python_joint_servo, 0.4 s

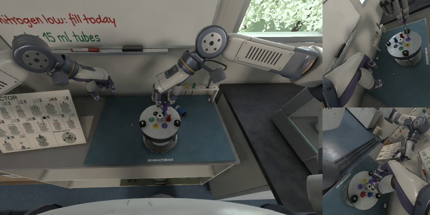R joints 96 38 -84 113 116 -63 -28, 411 -16 1113, 0 2 -100, -18 98 2, 7, tips 15 36 124, 24 59 125, 6 56 125, -10 42 56, -22 42 51. L joints 75 68 -61 121 92 -69 2, 473 215 1096, 0 0 -100, -65 76 0, 22, tips 15 -21 125, 15 -73 126, 6 -43 74, -10 -40 66, -21 -39 60. Torso joints 728. Base. Head 0 50. Camera 127 0 1435, 64 0 -77, 0 -100 0
right.servo_j([1.684, 0.672, -1.461, 1.972, 2.022, -1.102, -0.493])
right.gripper.move(0.007)
right.move_thumb(0.015, 0.036, 0.124)
right.move_index(0.024, 0.059, 0.125)
right.move_middle(0.006, 0.056, 0.125)
right.move_ring(-0.010, 0.042, 0.056)
right.move_little(-0.022, 0.042, 0.051)
left.servo_j([1.310, 1.188, -1.058, 2.109, 1.602, -1.205, 0.037])
left.gripper.move(0.022)
left.move_thumb(0.015, -0.021, 0.125)
left.move_index(0.015, -0.073, 0.126)
left.move_middle(0.006, -0.043, 0.074)
left.move_ring(-0.010, -0.040, 0.066)
left.move_little(-0.021, -0.039, 0.060)
torso.move(0.728)
base.move(0.000, 0.000, 0.000)
head.move(-0.001, 0.874)

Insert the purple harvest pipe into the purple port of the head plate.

right.servo_j([1.659, 0.684, -1.461, 1.974, 2.013, -1.084, -0.514])
right.gripper.move(0.000)
right.move_thumb(0.016, 0.051, 0.119)
right.move_index(0.022, 0.050, 0.122)
right.move_middle(0.006, 0.050, 0.122)
right.move_little(-0.021, 0.041, 0.052)
left.move_middle(0.006, -0.044, 0.074)
